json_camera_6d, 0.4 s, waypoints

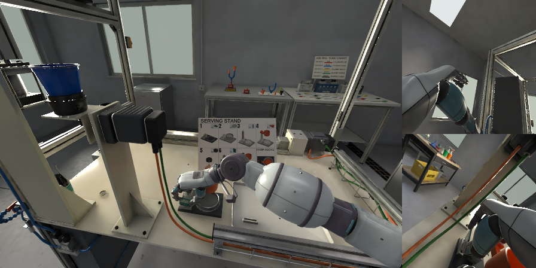R -62 252 645, -27 77 57, -95 -31 -4, 23, tips 22 28 153, 22 88 154, 8 56 78. L -583 -227 73, -10 -21 97, 67 70 22, 119, tips 21 14 152, 30 -130 154, 6 -130 154. Base. Head 10 27. Camera 600, 0 -89 -45
{"right": {"position": [-0.062, 0.252, 0.645], "rotation": [-0.143, 0.554, -0.820, -0.952, -0.305, -0.040], "gripper": 0.023, "thumb": [0.022, 0.028, 0.153], "index": [0.022, 0.088, 0.154], "middle": [0.008, 0.056, 0.078]}, "left": {"position": [-0.583, -0.227, 0.073], "rotation": [0.732, -0.678, -0.071, 0.674, 0.704, 0.224], "gripper": 0.119, "thumb": [0.021, 0.014, 0.152], "index": [0.030, -0.130, 0.154], "middle": [0.006, -0.130, 0.154]}, "base": [0.000, 0.000, 0.000], "head": [0.174, 0.472]}

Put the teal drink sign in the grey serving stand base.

{"right": {"position": [-0.056, 0.249, 0.652], "rotation": [-0.187, 0.566, -0.803, -0.954, -0.299, 0.011], "gripper": 0.003, "thumb": [0.022, 0.042, 0.151], "index": [0.024, 0.074, 0.151], "middle": [0.008, 0.056, 0.079]}, "left": {"position": [-0.583, -0.227, 0.073], "rotation": [0.732, -0.678, -0.070, 0.674, 0.704, 0.224], "gripper": 0.119, "thumb": [0.021, 0.013, 0.152], "index": [0.030, -0.130, 0.154], "middle": [0.006, -0.130, 0.154]}, "base": [0.000, 0.000, 0.000], "head": [0.174, 0.472]}
